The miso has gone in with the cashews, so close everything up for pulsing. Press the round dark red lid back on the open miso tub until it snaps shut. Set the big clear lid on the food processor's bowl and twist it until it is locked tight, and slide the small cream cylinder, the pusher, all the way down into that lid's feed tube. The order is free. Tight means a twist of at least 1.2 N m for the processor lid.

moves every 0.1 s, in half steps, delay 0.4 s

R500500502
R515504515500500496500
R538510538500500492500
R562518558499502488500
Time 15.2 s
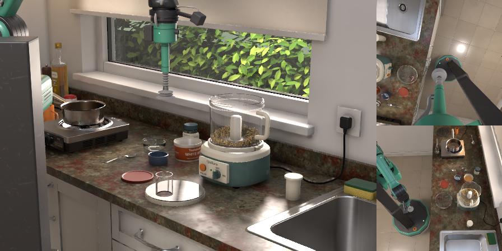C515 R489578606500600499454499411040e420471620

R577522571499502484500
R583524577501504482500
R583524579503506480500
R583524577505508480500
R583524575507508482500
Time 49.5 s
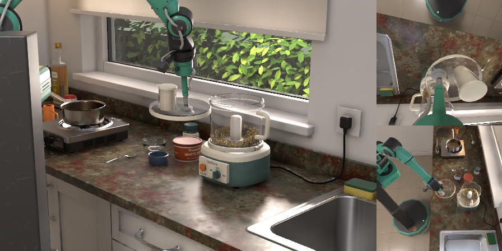C515 R502604678507596527417490555000e442484642

R573490574500538496500
R579498579502536496500
R579504579504532496500
R575508575504528494500
R566512566504518494500
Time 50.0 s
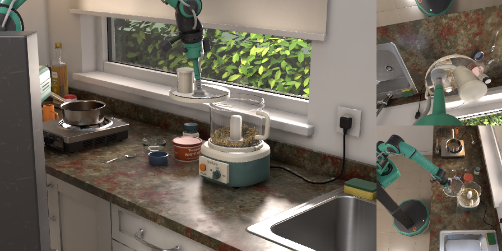C515 R513595689514597519440493580000e443485649

R554514555504508496500
R536512534
hold
hold
R504498502
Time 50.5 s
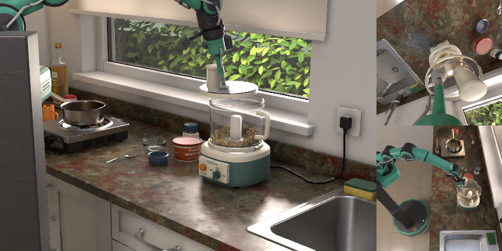C515 R531596708521597514463495593000e452504661

hold
hold
hold
hold
R504500502500502498500
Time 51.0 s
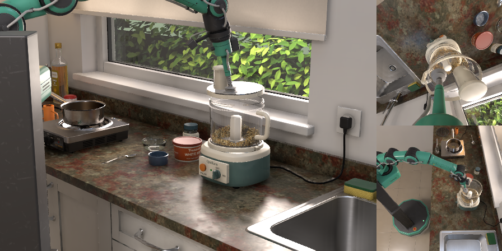C515 R535598712522597514464494593000e455512663

R506502504
hold
hold
hold
hold
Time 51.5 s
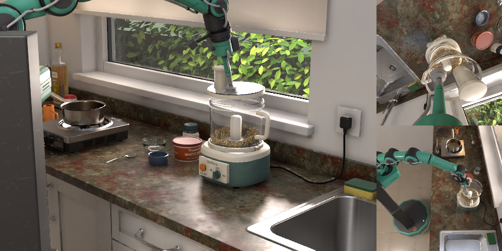C515 R536598712522597514464495593000e455512663

R504512502
R504524500
R504528500500498502500
R506522502
R504518502500500500500
R504518502
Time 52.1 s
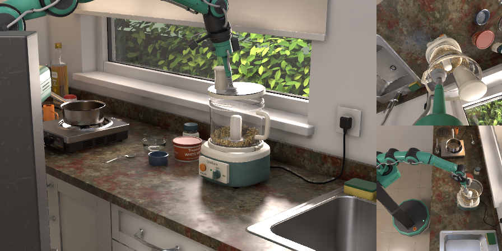C515 R536599712522596514464495593000e455513664

R502520504
R502524504500500500500
R502520502
R502520502
hold
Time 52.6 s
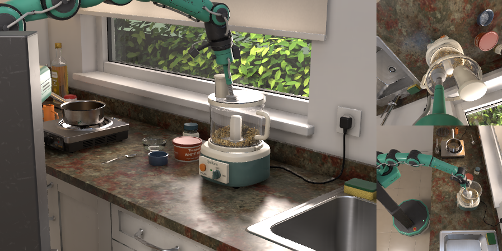C515 R536605712521597513464496593000e456517664

hold
R502520502498500502530
hold
hold
hold
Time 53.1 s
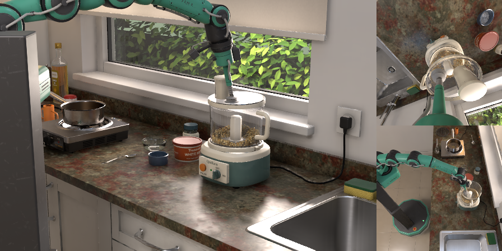C515 R536606712521597513464495593000e457519664

hold
hold
R496502500504500500500
R498504502508498501500
R502504502510498501500
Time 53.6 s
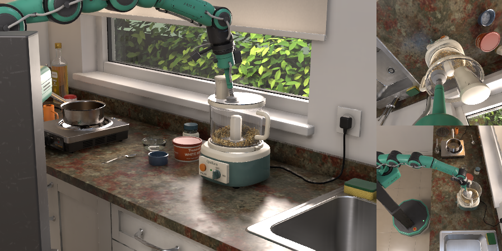C515 R537608712520597512464496593040e457521665

hold
hold
hold
R498504500500500500460
hold
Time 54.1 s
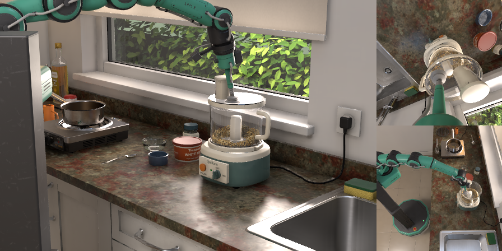C515 R537607713519597517463491592040e457519663

hold
hold
hold
hold
hold
hold
